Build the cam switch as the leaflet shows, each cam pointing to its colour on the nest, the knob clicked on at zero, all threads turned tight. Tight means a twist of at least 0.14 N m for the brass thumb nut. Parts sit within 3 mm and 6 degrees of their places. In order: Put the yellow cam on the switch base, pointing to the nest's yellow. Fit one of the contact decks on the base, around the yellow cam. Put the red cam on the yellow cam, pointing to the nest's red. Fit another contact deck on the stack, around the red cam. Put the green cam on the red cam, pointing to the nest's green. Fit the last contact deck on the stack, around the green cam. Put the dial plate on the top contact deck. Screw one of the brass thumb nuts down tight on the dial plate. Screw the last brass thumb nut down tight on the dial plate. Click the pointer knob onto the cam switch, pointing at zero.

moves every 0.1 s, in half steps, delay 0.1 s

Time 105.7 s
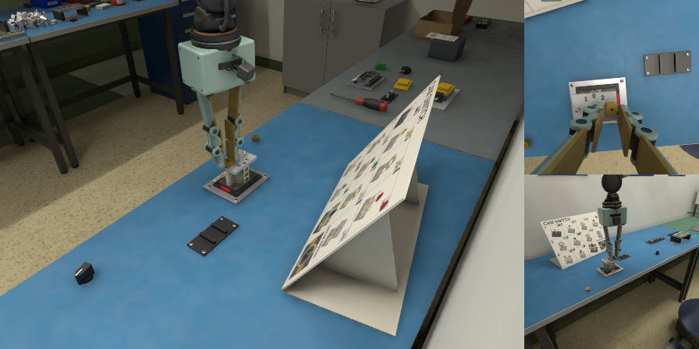C536 R480614420500600500423500436024e395456382

R501466504500498500500
R504464519500484500500
R512476539500464500513
R519492563500444500500
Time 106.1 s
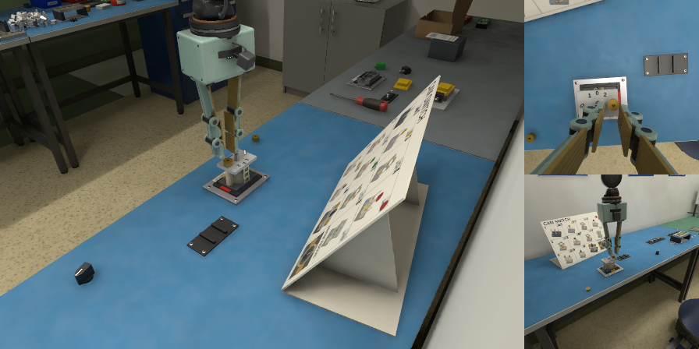C536 R480608421500600500427500432024e393454382

R524504581500430500500
R526510587500422500500
R528512588500420500500
R526518587502420498500
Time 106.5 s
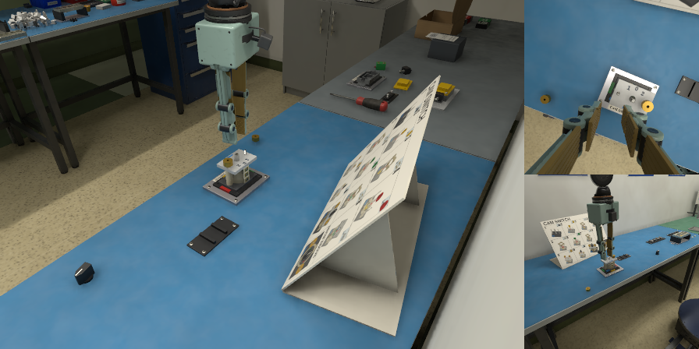C536 R485608438500600499469499405037e397461391

R526530587502422498500
R526542587502422498500
R526550587502422498500
R525552583503424497500
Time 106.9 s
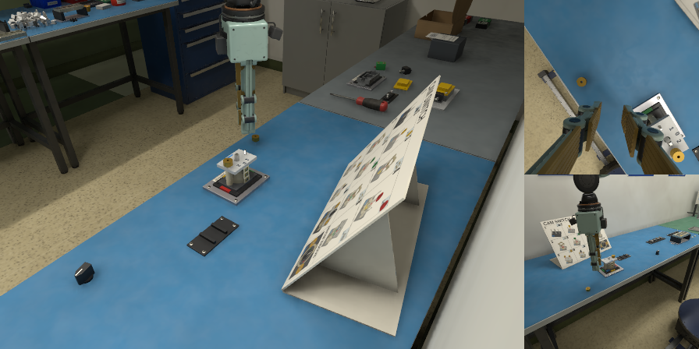C536 R491614457499600499529499404037e404472403

R522548576505430497500
R518534557504448499500
R513522535504468499500
R504510517503486497500
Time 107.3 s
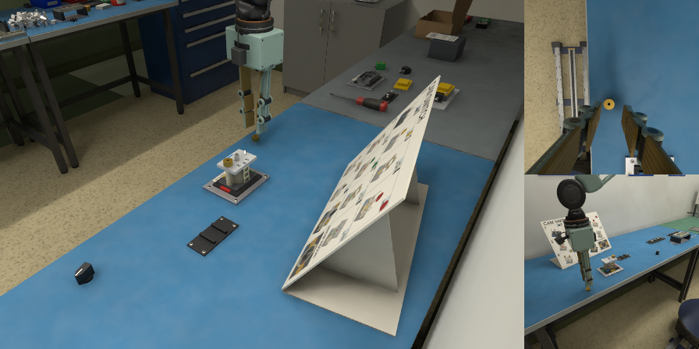C536 R496623473499600498573500431037e410486414

hold
hold
hold
R502518500502500500500
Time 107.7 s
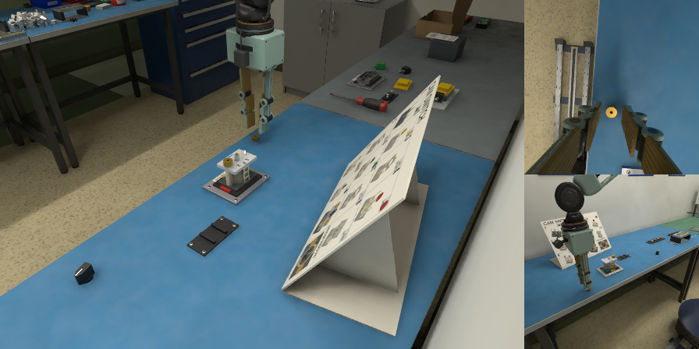C536 R496625475500600499577499436037e410487416

R502534498
R502536498
R500520500502500498479
R500508502
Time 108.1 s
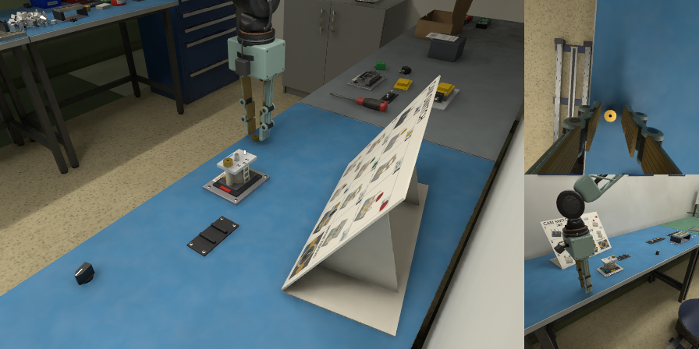C536 R497630475500600500577500436037e412489416

R500504500500500500500
hold
hold
hold
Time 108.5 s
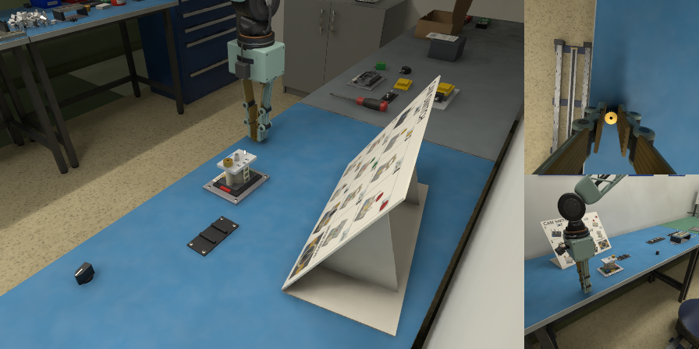C536 R497632475500600500577500436020e412489416

R500496500
R500480500500500500495
R498462498500496500500
R496446483500480500500
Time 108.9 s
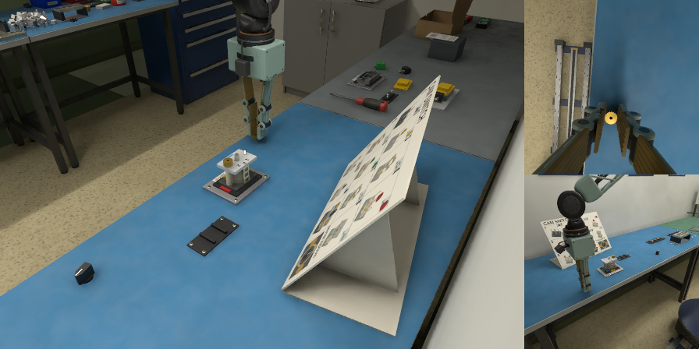C536 R497629475500600500577500436020e411488416

R493440464500460500500
R491446449500444502500
R490454441500432502500
R489460436498426502500
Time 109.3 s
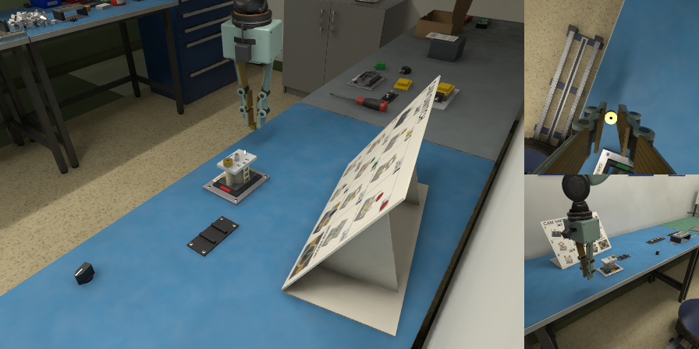C536 R495617466501600501594500466020e407479409

R487458436498426502500
R487464438498426502500
R489472436496426501500
R489484436496426501500
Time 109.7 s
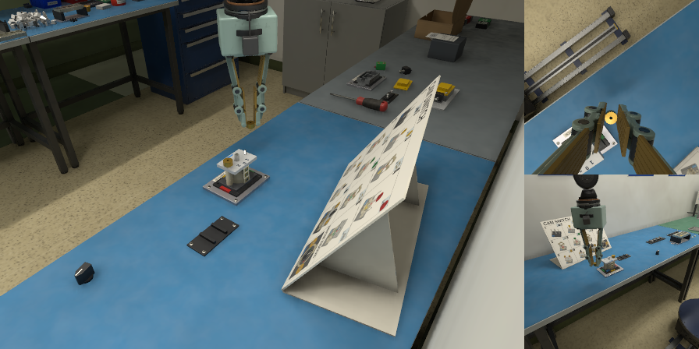C536 R492609452500600502597499523020e402469400

R489494436498426502500
R489502436498428502500
R489502438498428502500
R491504449498438500500
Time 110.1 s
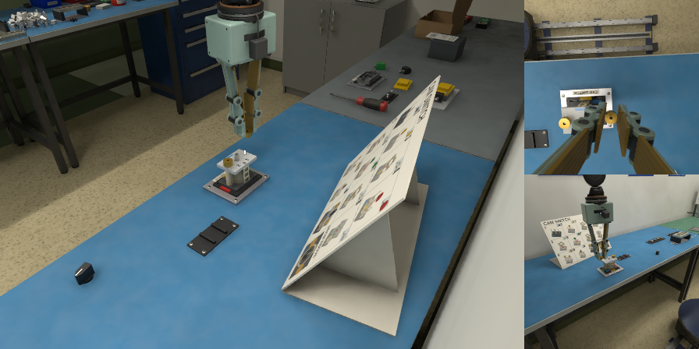C536 R490607438500600501570499572020e400463392

R494504462498456500500
R496502479498476500500
R498502491498490502500
hold
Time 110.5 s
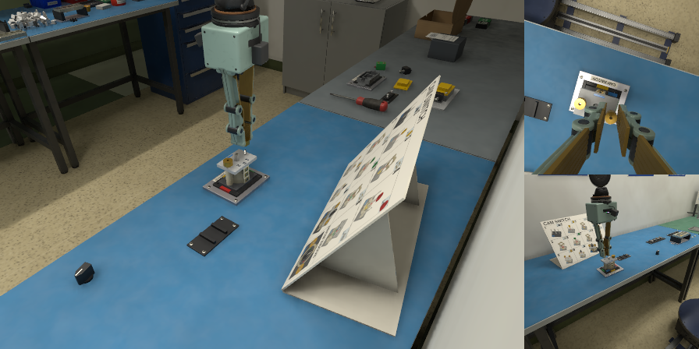C536 R488608431500600501546499589020e398460387

hold
hold
R500508500
R500514500
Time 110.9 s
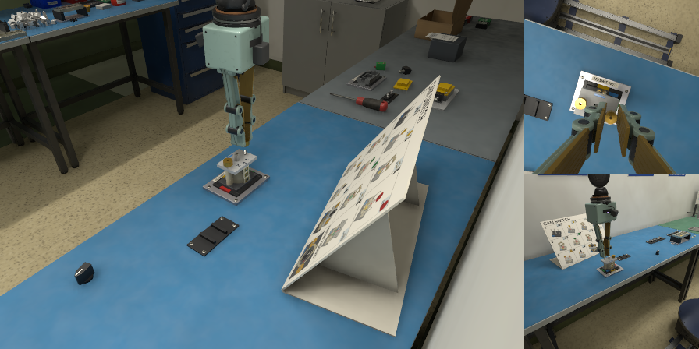C536 R488608431499600500546500589020e399461388

R500516500
R498514500
R500514500500500498500
R500514502500506498500
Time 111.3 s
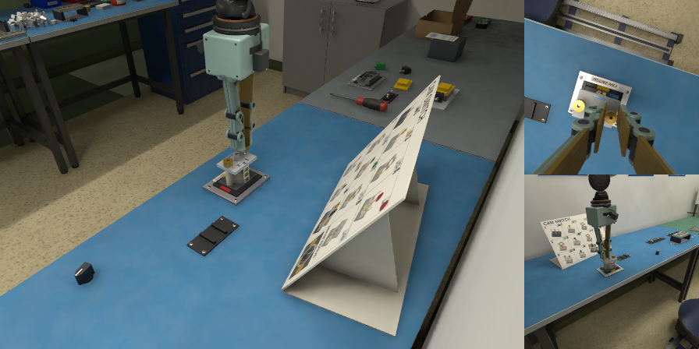C536 R488612431499600500546500589020e400462388

R502510502500534500500
R503504505500564500500
R505502503500578500500
R505502503500580500500
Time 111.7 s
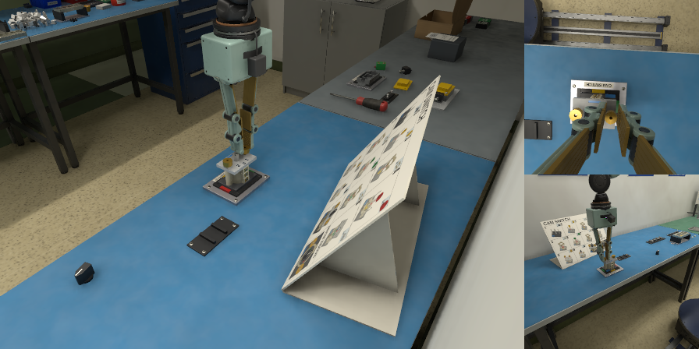C536 R489613432500600500572500569020e401463389

R505502503500580500500
R505502503500578500500
R506502501500578498500
R506502499502580498500
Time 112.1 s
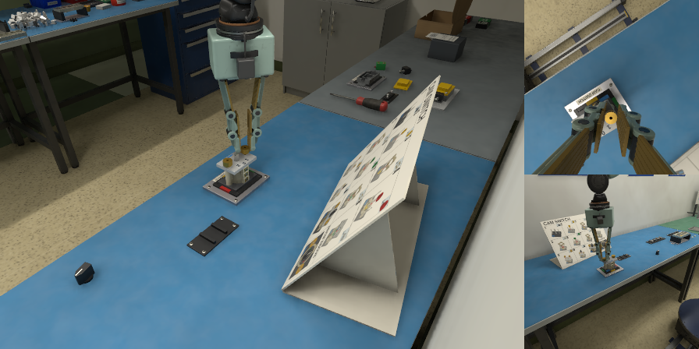C536 R490613432500600500599500515020e401464389

R506502499502580500500
R506502499500580500500
R505502497498578500500
R505502497500578498500
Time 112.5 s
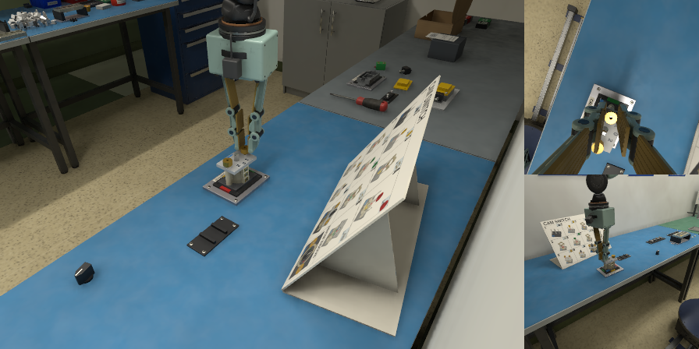C536 R491613432500600500589500455020e402464389

R505502497500580500500
R505502495500580500500
R503502495500580500500
R503502495500580498500
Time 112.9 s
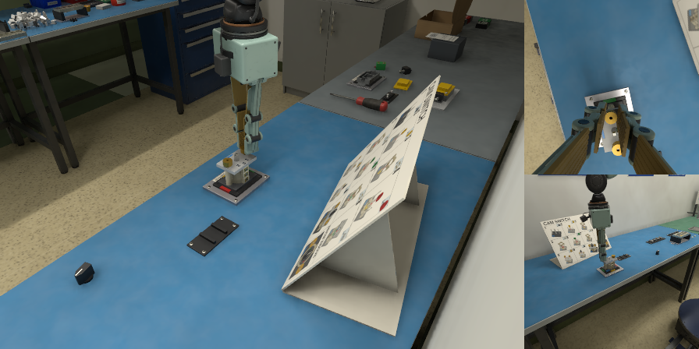C536 R492613431500600500547500412020e403464389

R501502494500578500500
R501502494500578500500
R501502494500578500500
R499502494500580500500
